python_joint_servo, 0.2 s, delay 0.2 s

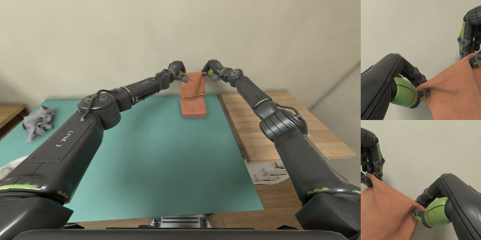R joints 73 20 -57 38 116 -19 -49, 804 -140 1021, 58 42 -70, 67 24 70, 4, tips 16 34 125, 20 53 126, 3 52 127, -12 47 122, -27 49 109. L joints 84 6 -95 41 -3 -13 104, 797 -17 1019, 63 -35 -70, -69 16 -70, 2, tips 17 -35 124, 22 -52 126, 4 -51 126, -13 -47 122, -28 -49 109. Torso joints 403. Base. Head 0 48. Camera 105 -1 1370, 67 0 -74, 0 -100 0
right.servo_j([1.269, 0.343, -1.003, 0.670, 2.021, -0.328, -0.859])
right.gripper.move(0.004)
right.move_thumb(0.016, 0.034, 0.125)
right.move_index(0.020, 0.053, 0.126)
right.move_middle(0.003, 0.052, 0.127)
right.move_ring(-0.012, 0.047, 0.122)
right.move_little(-0.027, 0.049, 0.109)
left.servo_j([1.460, 0.108, -1.655, 0.717, -0.060, -0.224, 1.811])
left.gripper.move(0.002)
left.move_thumb(0.017, -0.035, 0.124)
left.move_index(0.022, -0.052, 0.126)
left.move_middle(0.004, -0.051, 0.126)
left.move_ring(-0.013, -0.047, 0.122)
left.move_little(-0.028, -0.049, 0.109)
torso.move(0.403)
base.move(0.000, 0.000, 0.000)
head.move(0.002, 0.836)

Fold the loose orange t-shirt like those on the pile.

right.servo_j([1.249, 0.515, -1.212, 0.965, 2.034, -0.146, -0.675])
right.gripper.move(0.000)
right.move_thumb(0.017, 0.054, 0.118)
right.move_index(0.020, 0.039, 0.121)
right.move_middle(0.004, 0.046, 0.123)
right.move_ring(-0.012, 0.048, 0.122)
left.servo_j([1.416, 0.226, -1.616, 0.994, -0.185, -0.387, 1.866])
left.gripper.move(0.000)
left.move_thumb(0.017, -0.052, 0.118)
left.move_index(0.020, -0.041, 0.122)
left.move_middle(0.005, -0.046, 0.123)
left.move_little(-0.028, -0.050, 0.109)
torso.move(0.402)
head.move(0.005, 0.835)
